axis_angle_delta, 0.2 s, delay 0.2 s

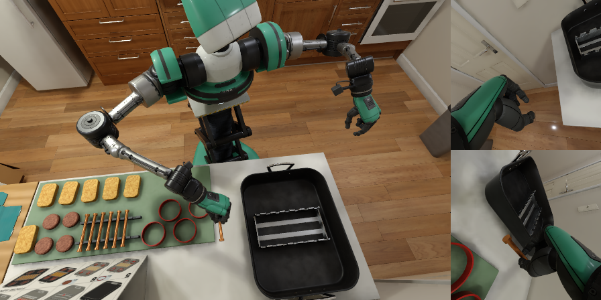R 563 -208 115, 44 -16 -89, 27 96 -4, 0, tips 15 37 124, 16 58 125, 7 44 64, -10 41 58, -21 41 53. L 467 350 202, 0 0 -100, -98 -18 0, 10, tips 15 -29 124, 15 -64 125, 7 -44 74, -10 -40 66, -21 -39 59. Base. Camera 731 -235 846, -48 17 -86, 37 93 -2

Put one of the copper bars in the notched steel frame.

right position: 3.7 9.8 0.9; rotation: 0.94 -0.33 0.03 3.9; thumb: 0.1 0.6 -0.2; index: 0.1 -0.6 -0.2; middle: 0.0 0.0 0.0; ring: -0.1 0.0 0.0; little: 0.1 0.0 0.0
left position: 0.0 0.0 0.0; gripper: 1.0; thumb: 0.0 0.0 0.0; index: 0.0 0.1 0.0; middle: 0.0 0.0 0.0; ring: 0.0 0.0 0.0; little: 0.0 0.0 0.0
base: 0.0 0.0 0.0
